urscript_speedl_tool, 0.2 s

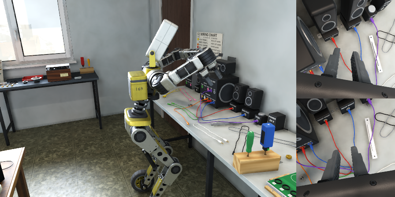R 408 435 1527, 57 82 6, 10 0 -100, 23. L 506 417 1632, 53 82 -21, -36 0 -93, 23. Base. Camera 698, -1 33 95, 100 4 0

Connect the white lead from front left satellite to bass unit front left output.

speedl(in_tool([-0.033, -0.053, -0.100, -0.05, 0.02, 0.08]), a=5) # right
rq_move(203) # right
speedl(in_tool([0.054, 0.042, 0.036, -0.17, 0.01, 0.23]), a=5) # left
rq_move(201) # left
set_base([0.000, 0.000, 0.00])
